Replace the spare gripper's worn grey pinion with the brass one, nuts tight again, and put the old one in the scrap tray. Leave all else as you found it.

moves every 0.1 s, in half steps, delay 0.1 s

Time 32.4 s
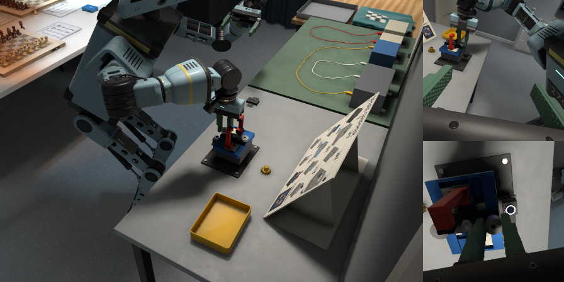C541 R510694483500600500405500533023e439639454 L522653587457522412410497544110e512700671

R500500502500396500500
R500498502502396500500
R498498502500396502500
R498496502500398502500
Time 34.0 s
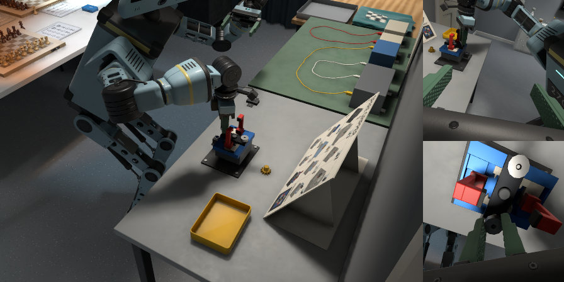C541 R509691483500600500510500400023e439642453 L522653587457522412410497544110e512700671

R452500477497566490500
R454506473497590488500
R460508469497602486500
R466510468499604484500
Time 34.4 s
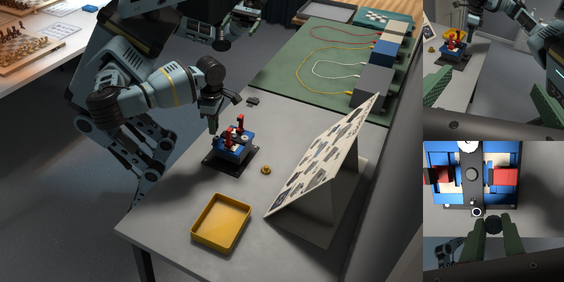C541 R500690479506600496464499407023e427646450 L522653587457522412410497544110e512700671

R470512466503604484500
R471514462507604484500
R475516460511604487500
R477518462513604489500
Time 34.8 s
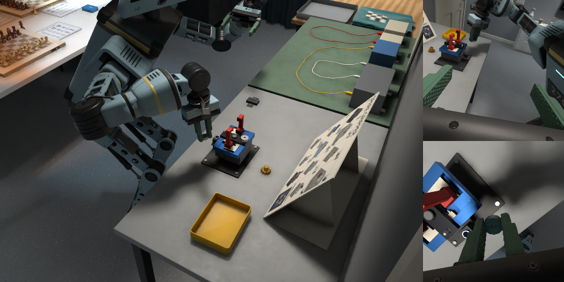C541 R493692471513599491409508459023e417653447 L522653588457522412410497544110e512700671

R479520462513604493500
R481524463514604495500
R484528465516604497500
R486530465516606499500
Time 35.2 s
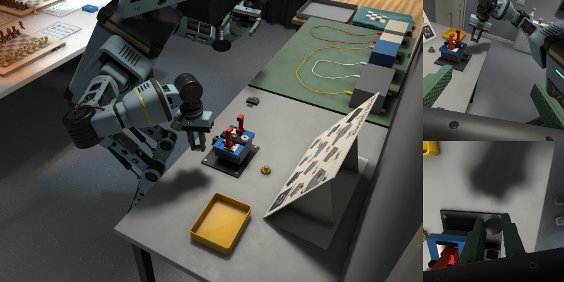C541 R489697463512599491408514535023e410660447 L522653588457522412410497544110e512700671

R490534469514604503500
R490540473514600507500
R494550477511584509500
R495554482508564507500
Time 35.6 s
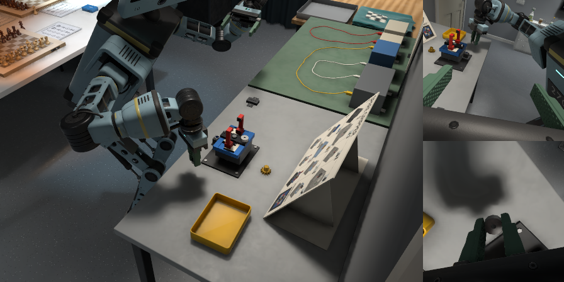C541 R486703457505600496451507587023e409662447 L522653587457522412410497544110e512700671

R497548490504536504500
R498540496502514502500
R500530500
R500520500
